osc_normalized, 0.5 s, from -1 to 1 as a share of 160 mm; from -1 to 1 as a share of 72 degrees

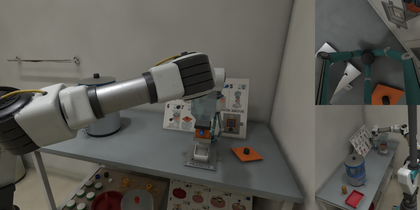R 705 -439 24, 0 0 -100, 52 -85 0, 22, tips 0 -17 198, 16 9 199, -15 9 199. Base. Camera -64 -648 480, 79 51 -35, 54 -84 -3

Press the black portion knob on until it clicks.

[0.143, -0.186, 0.178, 0.141, -0.060, 0.029, 0.91, 0.000, 0.000, 0.000, 0.000, 0.000, 0.000, 0.000, 0.000, 0.000, 0.000, 0.000, 0.000]
